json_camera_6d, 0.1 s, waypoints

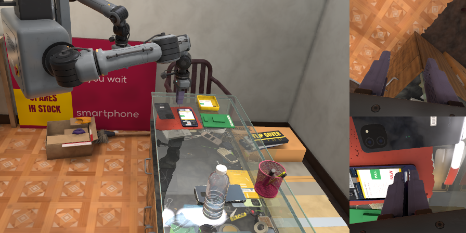R 23 -77 1544, -9 86 50, -30 -50 81, 9. L -296 -275 1747, -9 86 49, 82 -22 53, 50. Base. Camera 1723, 9 -86 -50
{"right": {"position": [0.023, -0.077, 1.544], "rotation": [-0.949, 0.078, -0.307, -0.303, -0.498, 0.812], "gripper": 0.009}, "left": {"position": [-0.296, -0.275, 1.747], "rotation": [-0.562, -0.454, 0.692, 0.823, -0.216, 0.526], "gripper": 0.050}, "base": [0.000, 0.000, 0.000]}

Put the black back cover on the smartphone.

{"right": {"position": [0.023, -0.079, 1.543], "rotation": [-0.906, 0.133, -0.402, -0.413, -0.488, 0.769], "gripper": 0.000}, "left": {"position": [-0.295, -0.275, 1.746], "rotation": [-0.562, -0.454, 0.692, 0.823, -0.216, 0.526], "gripper": 0.050}, "base": [0.000, 0.000, 0.000]}
